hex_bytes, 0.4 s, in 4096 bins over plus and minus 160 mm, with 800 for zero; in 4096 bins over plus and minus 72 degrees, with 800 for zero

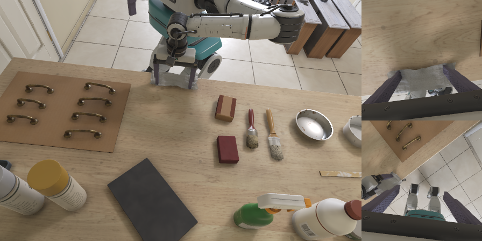R -169 416 751, 0 100 0, -65 0 76, 128. L 27 653 613, 0 100 5, -100 0 8, 120. Camera 666, 7 83 55, 100 -8 0

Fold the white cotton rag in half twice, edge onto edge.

800800800800800800000C0D8057D37F98217FD169
